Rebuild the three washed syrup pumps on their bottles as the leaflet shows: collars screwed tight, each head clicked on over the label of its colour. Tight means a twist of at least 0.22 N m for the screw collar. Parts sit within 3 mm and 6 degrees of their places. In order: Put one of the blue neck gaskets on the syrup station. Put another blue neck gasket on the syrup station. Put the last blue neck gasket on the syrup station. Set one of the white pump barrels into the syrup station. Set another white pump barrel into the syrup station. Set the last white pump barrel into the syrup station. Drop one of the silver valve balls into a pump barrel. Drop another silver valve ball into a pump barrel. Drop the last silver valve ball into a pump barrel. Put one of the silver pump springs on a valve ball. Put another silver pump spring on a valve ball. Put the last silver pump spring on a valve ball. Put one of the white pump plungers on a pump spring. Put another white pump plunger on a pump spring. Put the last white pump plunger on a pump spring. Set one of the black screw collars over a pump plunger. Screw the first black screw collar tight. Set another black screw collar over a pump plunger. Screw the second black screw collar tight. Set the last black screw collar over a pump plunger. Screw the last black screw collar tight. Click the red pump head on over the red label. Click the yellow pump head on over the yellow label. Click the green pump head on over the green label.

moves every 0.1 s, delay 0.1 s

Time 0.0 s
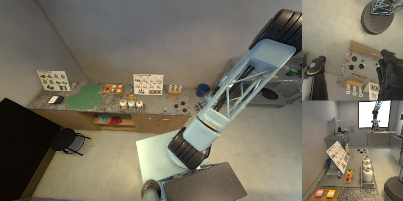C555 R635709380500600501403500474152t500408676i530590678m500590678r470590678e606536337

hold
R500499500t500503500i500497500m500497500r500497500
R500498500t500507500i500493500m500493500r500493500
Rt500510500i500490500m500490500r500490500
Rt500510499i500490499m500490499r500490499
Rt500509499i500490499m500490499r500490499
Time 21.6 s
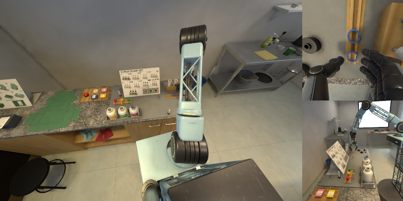C555 R588722436500600499486500599049t500463676i530535678m500535678r470535678e553558379

R500511500
R500505500
hold
hold
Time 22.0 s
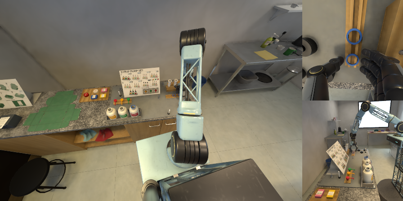C555 R588727436500600500487500599049t500463676i530535678m500535678r470535678e554562381

Rt500502500i500498500m500498500r500498500
Rt500505500i500495500m500495500r500495500
hold
Rt500505500i500495500m500495500r500495500
Rt500505500i500495500m500495500r500495500
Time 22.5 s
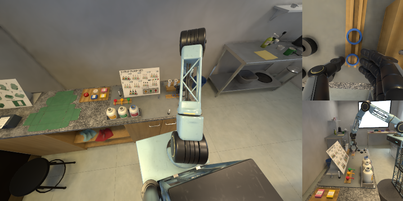C555 R588727436500600500487500599041t500466676i530531678m500531678r470531678e554561381

Rt500501500i500499500m500499500r500500501
R500499500t500501500r500501500
R500495500t500502500i500499500m500498500r500499500
R499490499i500499500
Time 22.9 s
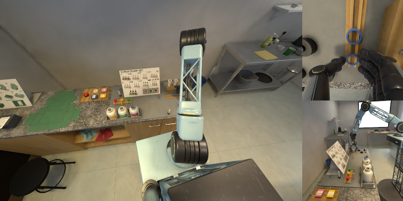C555 R588726436500600500487500599038t500468676i530528678m500530678r470529678e554561381

R495482498r500499500
R489475495t500502499i500499500r500499500
R477472489t500502499m500498499
R465473484
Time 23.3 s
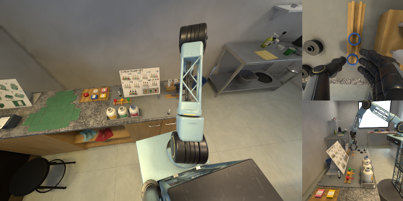C555 R585718434500600500487500599036t500470676i530527678m500529679r470527678e552556378

R456475481m500498499
R454478480e464475479
R453480479499501500500e464478478
R451482478
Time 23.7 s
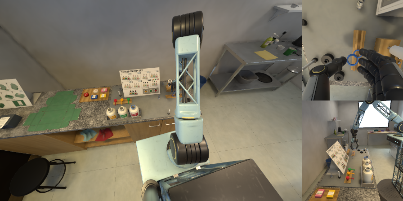C555 R566708426500600500487500599034t500470676i530527678m500528678r470527678e540544369

R451483478
R451484478
R451485478
R451486478500500500500
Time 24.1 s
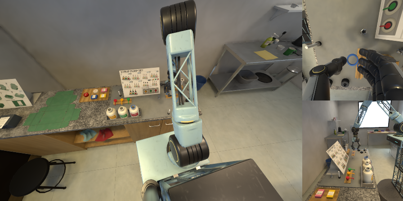C555 R546701417500600500487500599034t500470676i530527678m500528678r470527678e527535359

R450486478
R450487478
R451487478e470489474
R451488478499500500500e471490473
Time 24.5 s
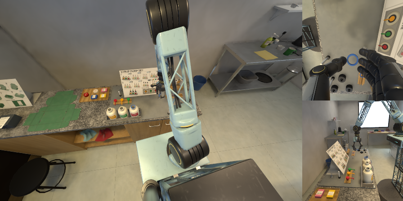C555 R525695407500600501488499599034t500470676i530527678m500528678r470527678e516529347

R450488478e474491473
R450489478
R451489478
R451489478500501500500
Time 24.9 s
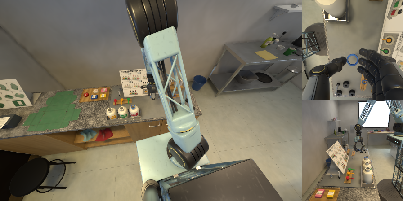C555 R504690398500600500488500599034t500470675i530527678m500528678r470527678e504525335

R450489478
R449490478
R450491478
R450491478
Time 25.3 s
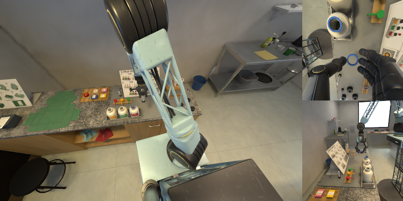C555 R483686388500600500489500599034t500470675i530527678m500528678r470527678e496522324

R450491477e481500475
R450492477
R450493478
R451494479
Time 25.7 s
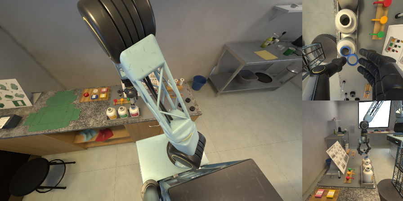C555 R462682378500600500489500599034t500470675i530527678m500528678r470527678e488522313

R456495480
R462498483500501500500
R472503487
R480507491
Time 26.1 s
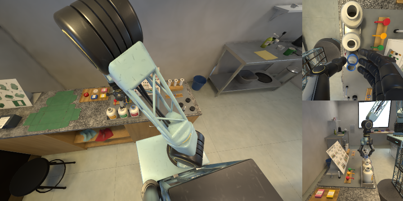C555 R444681371501600500489500599034t500470676i530527678m500528678r470527678e481523306

R490508496
R497508499
R501505500
R500502500
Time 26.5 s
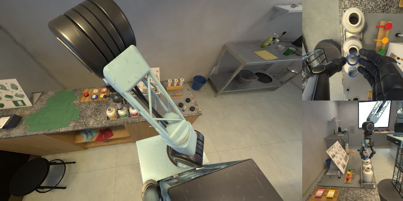C555 R440684369501600500490500599034t500470675i530527678m500528678r470527678e478526305

R500500500500500501500
hold
hold
hold
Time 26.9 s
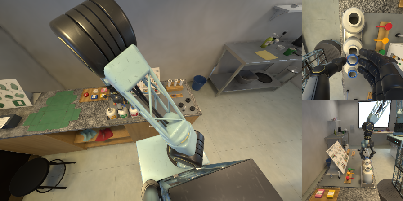C555 R440684369500600500490500599034t500470676i530527678m500528678r470527678e478526306

R497501500
R494504500
R492509500
R492512499
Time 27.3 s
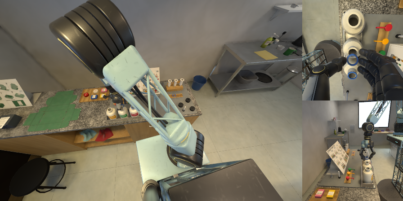C555 R438685369500600500490500599034t500470676i530527678m500528678r470527678e477526306

R495513499t500501500e488509502
R498511500
R500508500
R501506500500500500500
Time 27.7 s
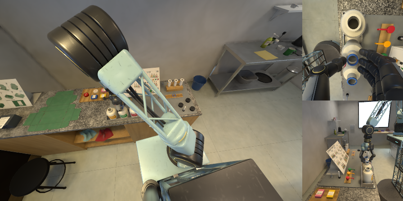C555 R436691369500600500490500599034t500470676i530527678m500528678r470527678e473530307

R501504500
hold
hold
hold
hold
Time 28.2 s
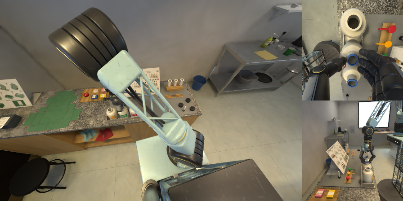C555 R436692369500600500489500599034t500470676i530527678m500528678r470527678e472531308

R500500500
R500501500m500499500
Rt500499500m500501500
R500501500i500501500r500501500
Rt500498500i500502500m500502500r500502500
R501498500t500498500
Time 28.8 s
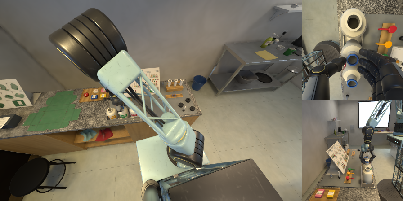C555 R436692369500600500489500599036t500470676i530527678m500529678r470527678e471531308

R501493500t500496500i500504500m500503500r500504500
R502488501t500494500i500507500m500506500r500507500
R509482504m500505500r500506500
R519478509m500503500
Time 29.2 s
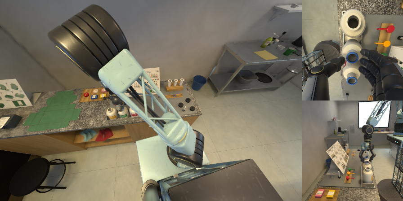C555 R437689369500600500489500599045t500465676i530532678m500533678r470533678e473530308

R535482516
R548489523
R555496527
R556501527499499500500
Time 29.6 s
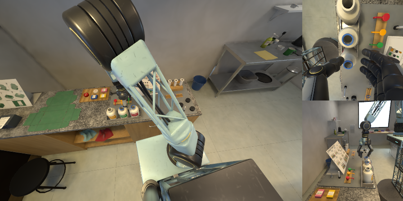C555 R453683377500600500489500599049t500463676i530535678m500535678r470535678e482524310

R556504526
R557506527e517501523
R557507527
R557509527
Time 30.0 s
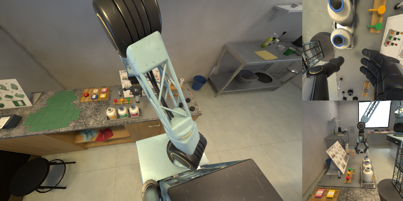C555 R476684388500600499488501599049t500463676i530535678m500535678r470535678e492522320

R557510527
R556511527
R555511527501499499500
R555512527
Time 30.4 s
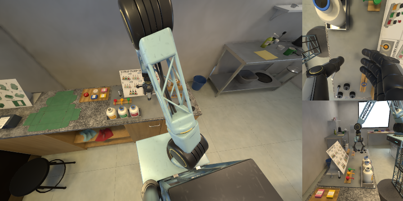C555 R500689400500600499488501599049t500463676i530535678m500535678r470535678e501524332

R556513526
R556514526500500500500e525513531
R555515526e525515532
R555516526e527516531
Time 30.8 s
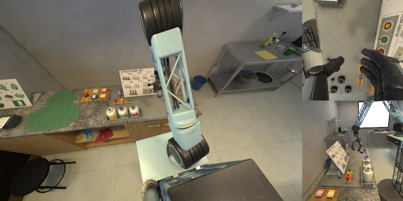C555 R524694411500600499487501599049t500463676i530535678m500535678r470535678e511529346

R555517526e529517531
R555518525e531519530
R553519525501499500500e531520530
R551521525
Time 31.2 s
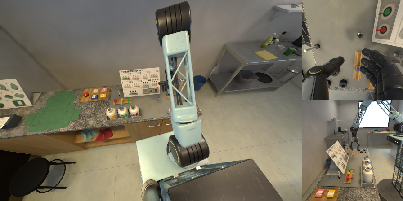C555 R547702422500600499487501599049t500463676i530535678m500535678r470535678e523537359

R547521522
R540521519
R531520514
R522518511
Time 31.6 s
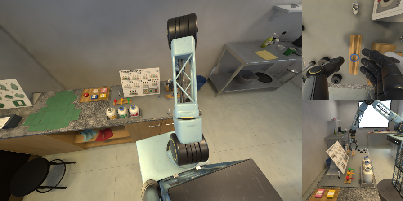C555 R565711431500600499486501599049t500463676i530535678m500535678r470535678e536546370

R513515506
R506511502500499500500
R502505501
hold
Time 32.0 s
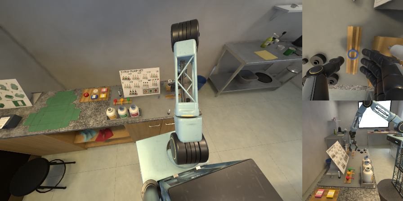C555 R571717433500600499486501599049t500463676i530535678m500535678r470535678e541552375

hold
hold
hold
R500505500
R499511500
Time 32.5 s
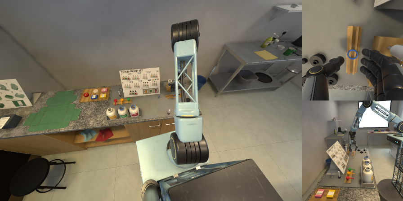C555 R571717434500600499486501599049t500463676i530535678m500535678r470535678e541553376

R499517500
R499520500
R500517499
R500512499
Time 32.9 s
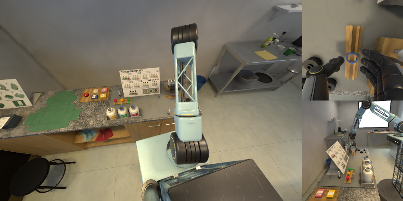C555 R570724434500600499486501599049t500463676i530535678m500535678r470535678e542557379

R501505500501501500500
hold
hold
hold
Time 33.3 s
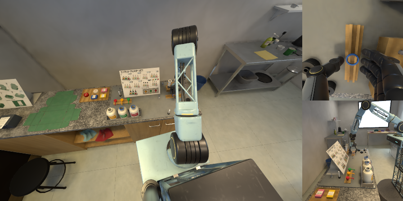C555 R570726433500600500486500599049t500463676i530535678m500535678r470535678e543559380

Rt500503500i500496500m500496500r500496500
Rt500505500i500495500m500495500r500495500
Ri500495500m500495500r500495500
Rt500505500i500495500m500495500r500495500
Rt500505500i500495500m500495500r500495500
Rt500501500i500499500m500499500r500499500
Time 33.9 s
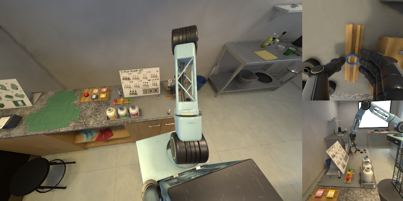C555 R570726433500600500486500599039t500467676i530530678m500530678r470530678e543559380

hold
Rt500502500i500499500m500498500r500499500
R500497500i500499500
R500492500
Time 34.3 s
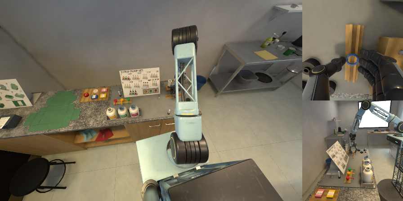C555 R570726433500600500486500599037t500468676i530528678m500529678r470528678e543559380

R497484499
R493475497i500499500
R483470493500499500500t500502500e482477482
R470468487r500499500
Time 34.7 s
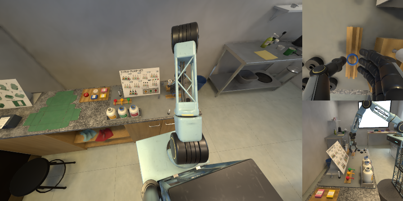C555 R569720433500600500486500599035t500470676i530527678m500528679r470526678e542554376

R458470482m500498500
R453473480i500499500m500497499
R451478479499499500500r500499500
R450481479t500502499
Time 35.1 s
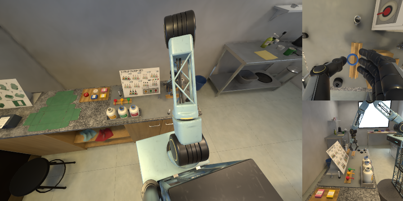C555 R554707426500600501485499599033t500471676i530526678m500527679r470526678e530542366

R449482478499499500500
R449483478e467484473
R448484478500499500500
R448486478
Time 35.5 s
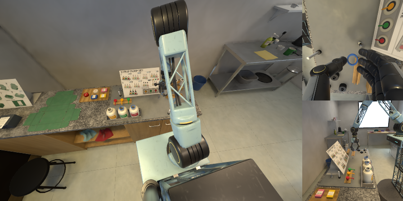C555 R532700417500600500484500599032t500471676i530525678m500527678r470525678e517534355

R448487478499499500500
R448487478499499500500
R448488478
R448488478500499500500
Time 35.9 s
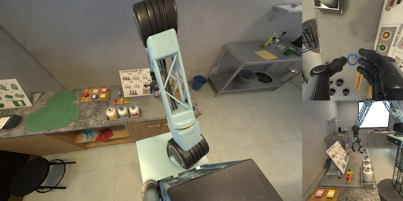C555 R510694407500600500483500599032t500472676i530525678m500527678r470525678e506529343

R448489478
R447490478e476496473
R447490477e477497473
R447490477500499500500e479497474
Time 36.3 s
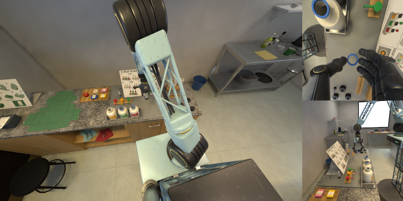C555 R488689398500600500482500598032t500472676i530525678m500527678r470525678e496526331

R447490478e480498475
R447492478499499501500e481500476
R447492477e481501477
R448492478500499500500e482502478
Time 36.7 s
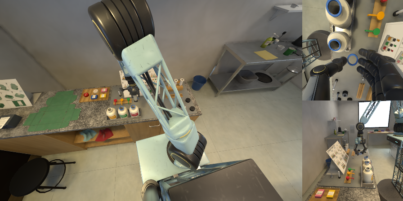C555 R466685388500600500481500598032t500472676i530525678m500527678r470525678e487525320

R448493478e482503479
R447494478e481504480
R447494477500499501500t500501500e481505481
R447495477
